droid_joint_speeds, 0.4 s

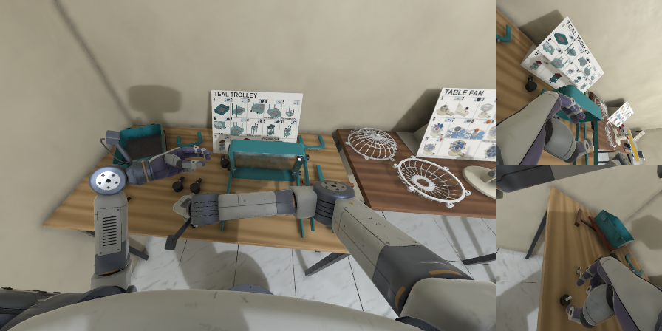R joints 57 -2 -93 101 30 -66 47, 347 230 54, 2 4 -100, 50 87 5, 22, tips 15 21 125, 15 73 125, 6 43 75, -10 40 66, -21 39 59. L joints 0 18 19 129 82 -76 66, 440 161 270, 0 -100 0, -94 0 34, 34, tips 15 -23 124, 23 -71 125, 6 -71 125, -10 -40 66, -22 -39 60. Torso joints 630. Base. Head 5 49. Camera 128 6 618, 65 5 -76, 8 -100 0

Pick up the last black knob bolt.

[-0.14, 0.01, 0.02, -0.06, -0.10, 0.04, -0.09, 0.77, 0.000, 0.000, 0.000, 0.000, 0.000, 0.000, 0.000, 0.000, 0.000, 0.000, 0.000, 0.000, 0.000, 0.000, 0.000, 0.00, 0.00, 0.00, 0.00, 0.00, 0.00, 0.00, 0.65, 0.000, 0.000, 0.000, 0.000, 0.000, 0.000, 0.000, 0.000, 0.000, 0.000, 0.000, 0.000, 0.000, 0.000, 0.000, 0.001, 0.000, 0.000, 0.000, 0.00, 0.00]
